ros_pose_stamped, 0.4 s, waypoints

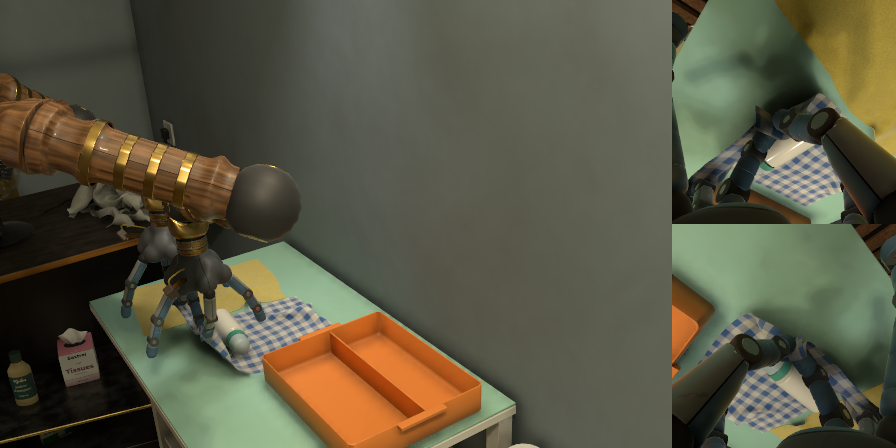R 437 -111 107, 0 -6 -100, 2 100 -6, 0, tips 0 3 175, 116 0 177, 0 22 174, -115 0 177. L 441 77 106, 0 0 -100, 2 100 0, 0, tips 0 -2 174, 115 0 177, 0 -21 174, -115 0 177. Base. Camera 31 -1411 900, 44 80 -40, 86 -51 -7
right_pose: {position: {x: 0.4368, y: -0.1110, z: 0.1072}, orientation: {x: -0.012, y: -1.000, z: 0.028, w: 0.002}}
right_gripper: {position: 0.0000}
right_thumb: {thumb_x: 0.0000, thumb_y: 0.0032, thumb_z: 0.1747}
right_index: {index_x: 0.1156, index_y: 0.0001, index_z: 0.1769}
right_middle: {middle_x: 0.0002, middle_y: 0.0223, middle_z: 0.1740}
right_ring: {ring_x: -0.1153, ring_y: 0.0001, ring_z: 0.1771}
left_pose: {position: {x: 0.4408, y: 0.0775, z: 0.1065}, orientation: {x: -0.012, y: -1.000, z: 0.002, w: 0.002}}
left_gripper: {position: 0.0000}
left_thumb: {thumb_x: 0.0000, thumb_y: -0.0023, thumb_z: 0.1744}
left_index: {index_x: 0.1154, index_y: -0.0002, index_z: 0.1767}
left_middle: {middle_x: -0.0003, middle_y: -0.0209, middle_z: 0.1745}
left_ring: {ring_x: -0.1154, ring_y: 0.0000, ring_z: 0.1767}
base: {forward: 0.0000, left: 0.0000, turn_left: 0.000}

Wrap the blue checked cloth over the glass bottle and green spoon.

right_pose: {position: {x: 0.4968, y: -0.1142, z: 0.1108}, orientation: {x: -0.013, y: -0.999, z: 0.035, w: -0.003}}
right_thumb: {thumb_x: 0.0000, thumb_y: 0.0187, thumb_z: 0.1628}
right_index: {index_x: 0.1155, index_y: 0.0001, index_z: 0.1769}
right_middle: {middle_x: 0.0002, middle_y: -0.0005, middle_z: 0.1609}
right_ring: {ring_x: -0.1151, ring_y: 0.0001, ring_z: 0.1772}
left_pose: {position: {x: 0.5010, y: 0.0775, z: 0.1103}, orientation: {x: -0.014, y: -1.000, z: 0.001, w: -0.001}}
left_thumb: {thumb_x: 0.0000, thumb_y: -0.0170, thumb_z: 0.1636}
left_index: {index_x: 0.1155, index_y: -0.0002, index_z: 0.1766}
left_middle: {middle_x: -0.0002, middle_y: 0.0022, middle_z: 0.1604}
left_ring: {ring_x: -0.1155, ring_y: 0.0000, ring_z: 0.1766}
base: {forward: -0.0001, left: -0.0001, turn_left: 0.000}
